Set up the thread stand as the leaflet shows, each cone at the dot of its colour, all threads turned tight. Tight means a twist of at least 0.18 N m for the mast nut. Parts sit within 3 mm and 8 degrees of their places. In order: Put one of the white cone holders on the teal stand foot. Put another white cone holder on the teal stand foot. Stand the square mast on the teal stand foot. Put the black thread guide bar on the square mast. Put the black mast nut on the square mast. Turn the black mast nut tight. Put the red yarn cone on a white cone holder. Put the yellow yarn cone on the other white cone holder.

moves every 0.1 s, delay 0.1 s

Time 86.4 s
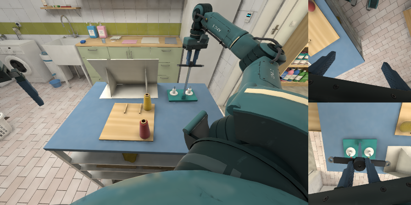C541 R550562401502600500402502483027e582532338 L412550297500600500428500431110e391507227 E456542

R500500500501563500500
R500500501501563501500
R500500501501562501500e501497498
R500500500501562500500
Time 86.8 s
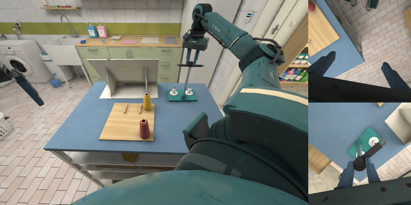C541 R550562401502600500423502564027e582533339 L412550297500600500428500431110e391507227 E456542

R500500500501562500500
R500500500501563500500
R500500501501563500500
R500500501501563500500
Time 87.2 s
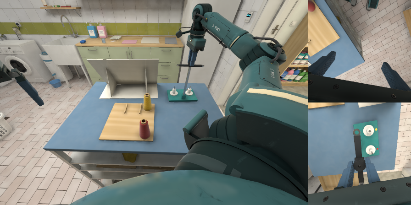C541 R550562401502600500502500600027e582532338 L412550297500600500428500431110e391507227 E456542

R500500500501563500500
R501500500501562500500
R501500500501563500500
R500500501501562500500
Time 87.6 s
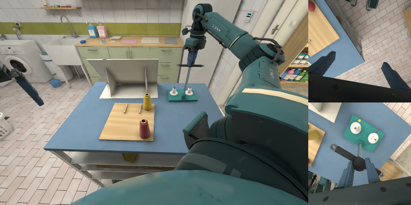C541 R550562401502600500580499560027e582532338 L412550297500600500428500431110e391507227 E456542

R500500500501562499500
R500500500501562499500e501498498
R501500500501563500500
R501500500500562500500
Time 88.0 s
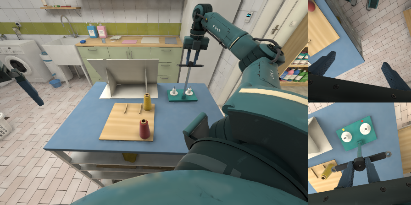C541 R550562401502600500597498475027e583532338 L412550297500600500428500431110e391507227 E456542

R500501500500562500500
R499501500500563500500
R500501500500562500500
R500501501500562500500
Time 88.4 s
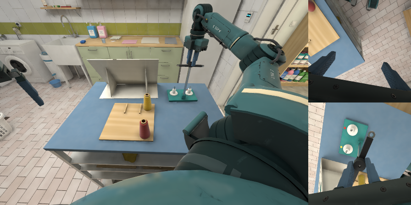C541 R550562401502600501541500409027e583533338 L412550297500600500428500431110e391507227 E456542

R500501501500563500500
R500501500500563500500e500497499
R500501500501558500500
R500501500501538500500
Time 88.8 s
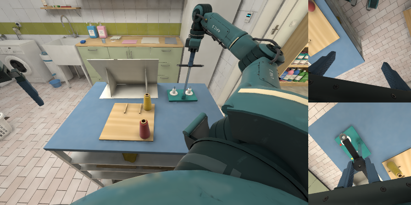C541 R550562402502600500455501411027e582532339 L412550297500600500428500431110e391507227 E456542

hold
R500500501500503500500
hold
hold
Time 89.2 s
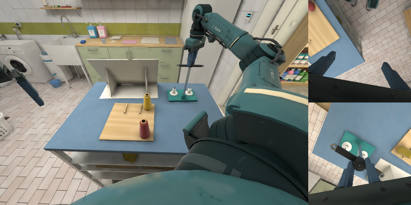C541 R550562401502600500428502431027e582532338 L412550297500600500428500431110e391507227 E456542

R500500500501500500510
R500500500501500500509
hold
hold
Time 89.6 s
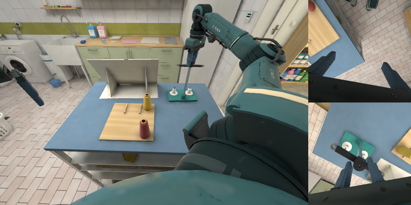C541 R550562401502600501428502431036e583532338 L412550297500600500428500431110e391507227 E456542

R500500500500496500500
R500500500500476500500
R500501500499455500500
R500500500499444500500
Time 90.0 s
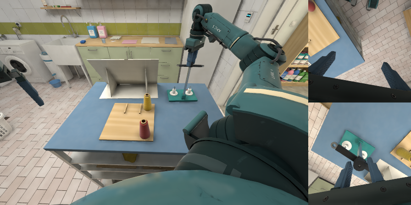C541 R550562401502600501437502422036e583532338 L412550297500600500428500431110e391507227 E456542

R500500500500442500500
R500500500500442500500
R500500500500442499500
R500500500500442499500
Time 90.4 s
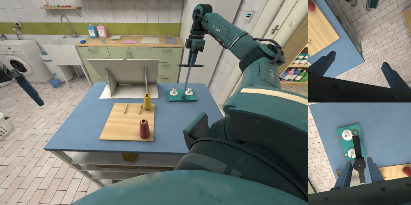C541 R550562401502600500514500401036e583533338 L412550297500600500428500431110e391507227 E456542

R500500500500442500500
R500500500500442500500
R500500500500442500500e500497499
R500500500500442500500
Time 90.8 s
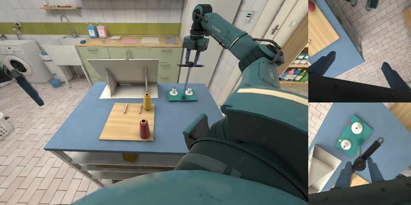C541 R550562401502600500583499444036e582533338 L412550297500600500428500431110e391507227 E456542

R500500500500442500500
R500500500500441500500
R500500500500442500500
R500500500500441499500
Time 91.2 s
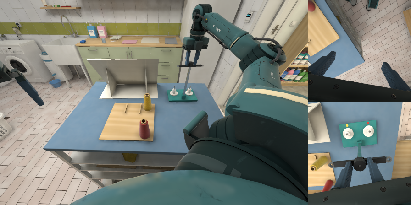C541 R550562401502600501597498524036e583532338 L412550297500600500428500431110e391507227 E456542

R500500500500445499500
R500500500500465500500
R500500500500486500500
hold
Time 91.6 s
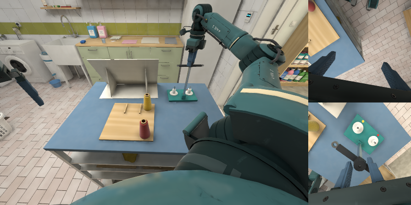C541 R550562401502600501557498582036e583533338 L412550297500600500428500431110e391507227 E456542

hold
R500500500500500500464
hold
hold
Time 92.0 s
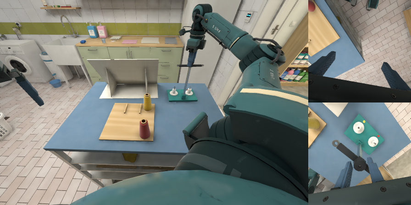C541 R550562401502600501555498583036e583533338 L412550297500600500428500431110e391507227 E456542

hold
R500500500500504500500
R500500500500523500500
R500500500500544500500
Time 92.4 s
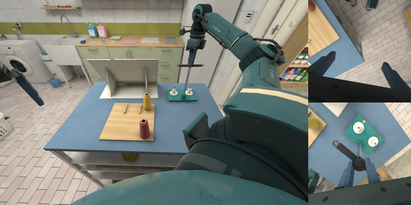C541 R550562401502600501557498582026e583533338 L412550297500600500428500431110e391507227 E456542

R500500500500554501500e500496499
R500500500500557501500
R500500500500557501500
R500500500500557500500
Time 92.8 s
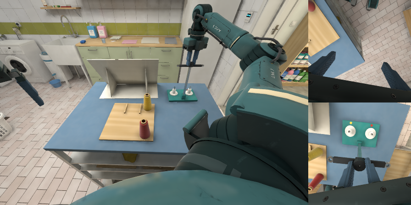C541 R550562401502600500597498526026e583532338 L412550297500600500428500431110e391507227 E456542

R500500500500557500500
R500500500501558500500
R500500500501558500500
R500500500501553500500
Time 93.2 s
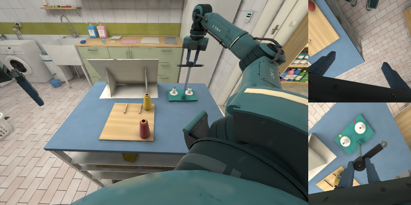C541 R550562401502600500585498447026e583532338 L412550297500600500428500431110e391507227 E456542

R500500501501534501500
R500500501501513500500
hold
hold
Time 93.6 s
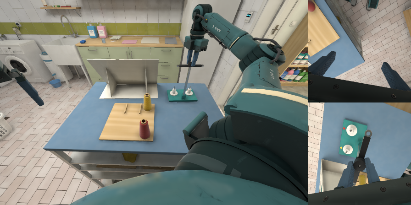C541 R550562401502600500548499412026e582532338 L412550297500600500428500431110e391507227 E456542

R500500500500513500500
R500500500501525500500
R500500500501531500500
R500500500501530501500
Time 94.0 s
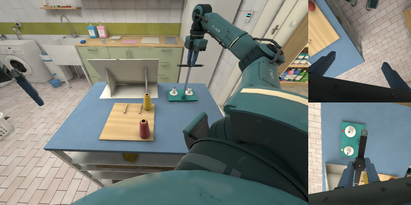C541 R550562401502600500532499405026e582533338 L412550297500600500428500431110e391507227 E456542

R500500501501519500500
R500500501500508500500
hold
R500500500
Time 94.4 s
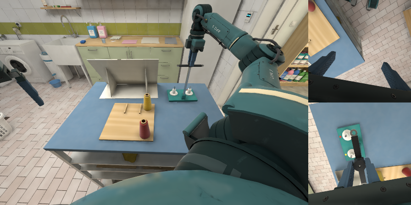C541 R550562402502600500505500400026e582533339 L412550297500600500428500431110e391507227 E456542

R500500500501502500500
R500500500501508500500
R500500500501514500500
R500500500501511500500
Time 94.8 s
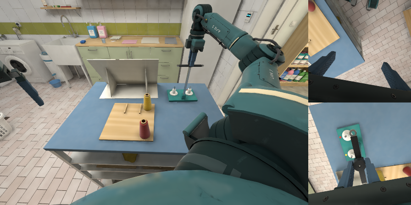C541 R550562401502600500503500400026e582533338 L412550297500600500428500431110e391507227 E456542

hold
R500500501500502500500
hold
hold
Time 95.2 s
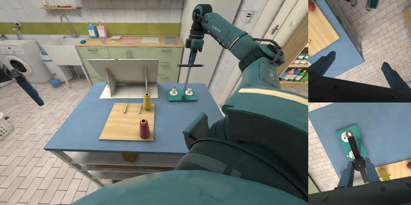C541 R550562401502600500492500400026e582533339 L412550297500600500428500431110e391507227 E456542

R500500500501501500536
hold
hold
hold
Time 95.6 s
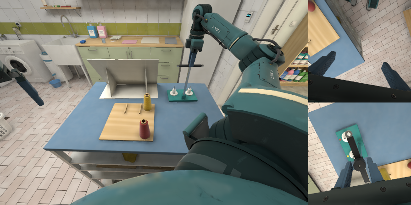C541 R550562401502600501491501400039e583533338 L412550297500600500428500431110e391507227 E456542

hold
hold
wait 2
R500499500
R499492498
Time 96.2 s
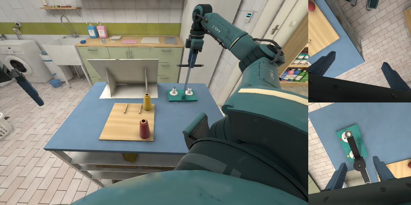C541 R550562402502600501491501400062e583533338 L412550297500600500428500431110e391507227 E456542

R496484496
R489479488500497502500
R482481480500494504500
R473491470500491506500
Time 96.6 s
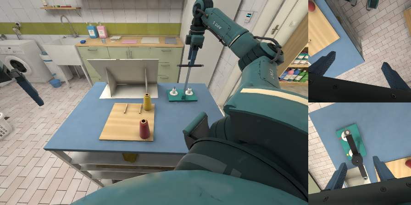C541 R549558400502600501491501400062e582532339 L412550297500600500428500431110e391507227 E456542

R466504464499489508500
R462516459499486511500
R458523455498483513500
R457527453497481515500
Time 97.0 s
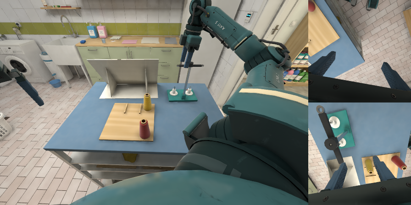C541 R537556388492600500505501400062e587535335 L412550297500600500428500431110e391507227 E456542

R457529454495480515500
R458530455494479515500
R459531454493479515500
R460530454492479515500
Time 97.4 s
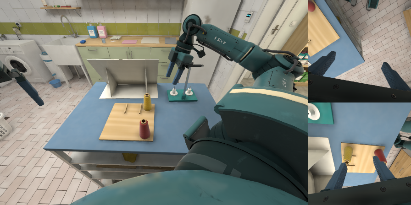C541 R519567369474596491532500405062e592538330 L412550297500600500428500431110e391507227 E456542

R460531454492480514500
R460530455492481512500
R461531454491483511500
R465528459492486509500e483499515
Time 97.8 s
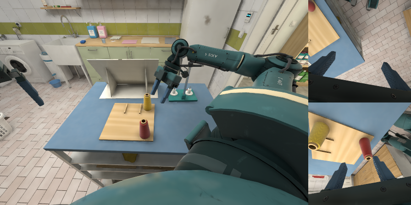C541 R501582347460586469561499421062e591538332 L412550297500600500428500431110e391507227 E456542

R471524465494489507500e481497515 Le500498500
R478518474496492505500e484497511
R485513483497495503500e488499508
R493507492e494500504
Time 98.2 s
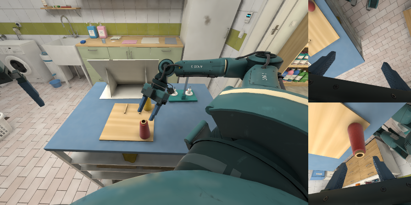C541 R489592332459579454573499432062e584538338 L412550297500600500428500431110e391507227 E456542

R498502498e498500500
Re500500500
hold
R500501500
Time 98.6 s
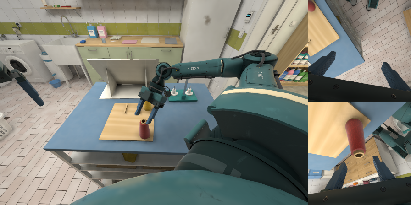C541 R487593330459578452575499433062e582538339 L412550297500600500428500431110e391507227 E456542

R500507498500499501500
R499514497
R499522497500499500500
R500525499
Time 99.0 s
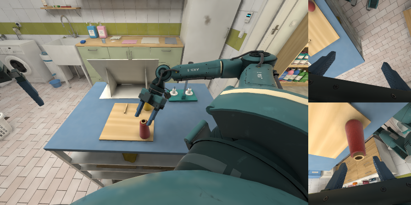C541 R487596329459577452575499434062e582538339 L412550297500600500428500431110e391507227 E456542

R500523500
R500516501
hold
hold
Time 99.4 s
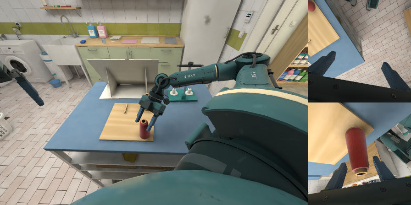C541 R487605329459577452576499435062e580539341 L412550297500600500428500431110e391507227 E456542

R500500500
hold
R500500500500500500460
R500500500500500500460
R500500500500500500460
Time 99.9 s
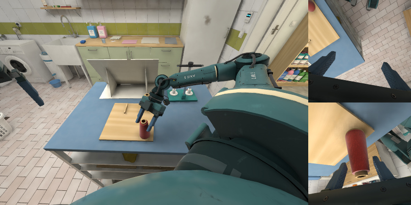C541 R487606329459577452576499435061e580539341 L412550297500600500428500431110e391507227 E456542

R500500500500500500460
R500500500500500500460
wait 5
R500499501
R501491501
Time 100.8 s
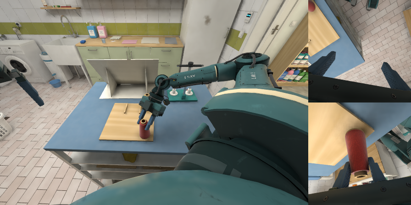C541 R487606329459577452576499435040e580539341 L412550297500600500428500431110e391507227 E456542

R503483502
R512478507500502500500
R522479514499505501500
R535483523499509501500
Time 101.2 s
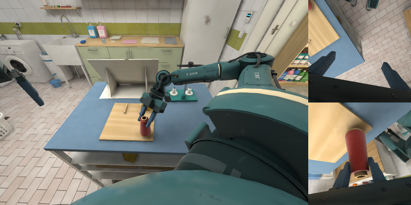C541 R489600330459578452575499434040e583539338 L412550297500600500428500431110e391507227 E456542

R545488531499512501500
R551491534499511501500e531509465
R553493535499509501500e525509470
R554495537499508501500e520510473
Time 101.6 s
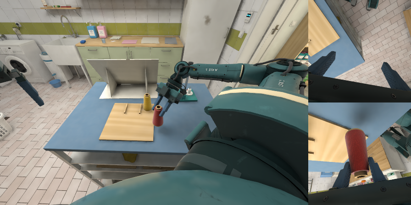C541 R503594340452576457566499424040e597541326 L412550297500600500428500431110e391507227 E456542

R554496537499508501500
R554497538500509501500
R555497538500509501500
R554496539500512501500
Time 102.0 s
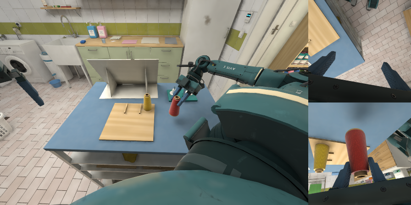C541 R529592357445575464554500416040e603544316 L412550297500600500428500431110e391507227 E456542

R552494539499516501500e503504494
R550493541499524502500
R547492543499531504500
R541491550500533504500
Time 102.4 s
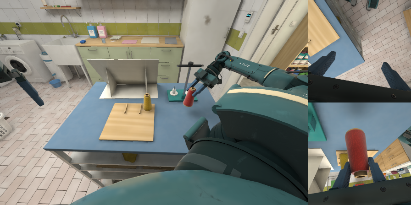C541 R551589374436573477533500406040e605545313 L412550297500600500428500431110e391507227 E456542

R535491556500531503500e495499508
R521492557500529503500e491501516
R510494551500527503500
R502496540501520502500
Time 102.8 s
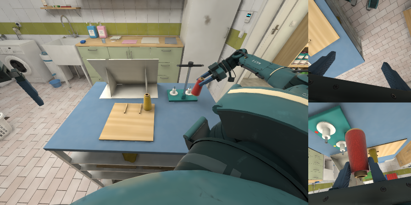C541 R565586395428569508489500401040e604545315 L412550297500600500428500431110e391507227 E456542

R500498527501513501500
R498499515
R499499506500502500500
hold
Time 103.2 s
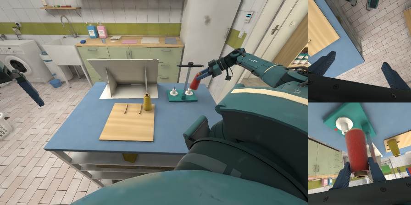C541 R566585407430568523468500405040e602544319 L412550297500600500428500431110e391507227 E456542

hold
R499501504
R498502509
R496503515500500499500
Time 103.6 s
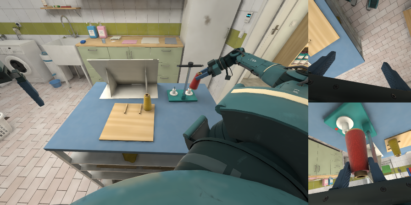C541 R566585408430568524468500405040e601544320 L412550297500600500428500431110e391507227 E456542

R495504518
R496505516
R498506511
R500509505
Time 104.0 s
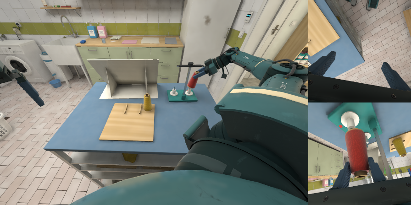C541 R564587414431568523468500405040e596541327 L412550297500600500428500431110e391507227 E456542

R501512501
R502513499
R502511499
R501507500
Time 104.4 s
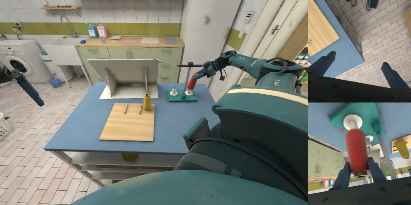C541 R564592416431568523468500405040e594541329 L412550297500600500428500431110e391507227 E456542

R500505500500500499500
R498502501
R497500501
R497500501
